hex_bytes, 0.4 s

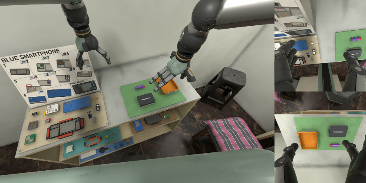R 167 420 368, -4 100 8, -92 0 -40, 114, tips 0 -67 145, 23 102 129, 0 64 147, -23 102 129. L -217 386 459, 0 100 0, 99 0 13, 121, tips 0 70 145, 23 -68 147, 0 -68 147, -23 -68 147. Base. Camera 626, 0 81 58, 100 0 0

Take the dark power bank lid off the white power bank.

7578099B871E65B25E4E680085C7F78008008008007577F48008008005D3C449A88118006FC1FF80079A81B80084580E80084580E80084580E800800800
